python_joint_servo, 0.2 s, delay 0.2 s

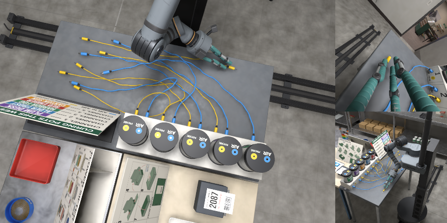R joints -7 30 125 115 -48 -76 43, 284 259 41, 13 86 -50, 8 49 87, 24. Torso joints 950. Base. Camera 773 46 1058, -20 -1 -98, -19 98 3
arm.servo_j([-0.117, 0.520, 2.175, 2.014, -0.831, -1.322, 0.743])
arm.gripper.move(0.024)
torso.move(0.950)
base.move(0.000, 0.000, 0.000)

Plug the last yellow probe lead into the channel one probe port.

arm.servo_j([-0.155, 0.541, 2.181, 2.003, -0.821, -1.335, 0.758])
